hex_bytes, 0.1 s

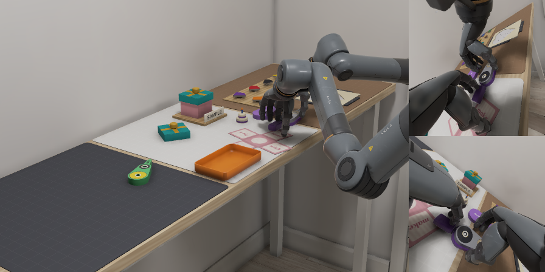R 240 625 1759, -5 100 -2, -78 -3 62, 54, tips 17 12 124, 27 82 125, 6 83 125, -16 83 121. L 194 630 1662, -7 99 10, 20 12 -97, 75, tips 17 -1 123, 28 -92 125, 6 -93 125, -17 -93 121. Camera 659, -1 37 93, 100 2 0

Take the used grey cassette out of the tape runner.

7FE7FC82A80080080088480080D8008007F38008007F08008007F38008008008008008008005F2800800800800800800800800800800800800
